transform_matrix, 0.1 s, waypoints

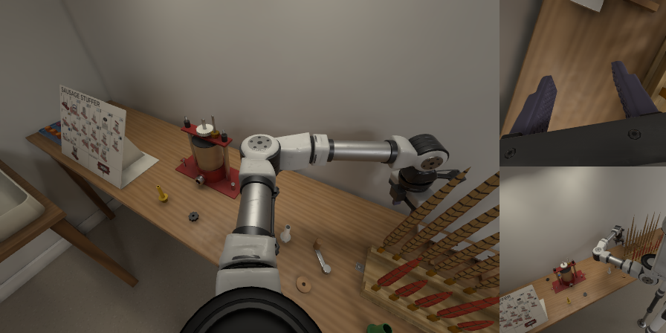R 588 -445 107, -4 -29 -96, -99 -9 7, 58. Base. Camera 252 1 616, 71 1 -70, 1 -100 0
matrix: 0.110 -0.993 -0.042 0.588 -0.952 -0.093 -0.292 -0.445 0.286 0.072 -0.955 0.107; gripper: 0.058
base: 0.000 0.000 0.000

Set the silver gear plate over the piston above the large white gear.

matrix: -0.222 -0.959 -0.177 0.558 -0.865 0.277 -0.418 -0.542 0.450 0.060 -0.891 0.081
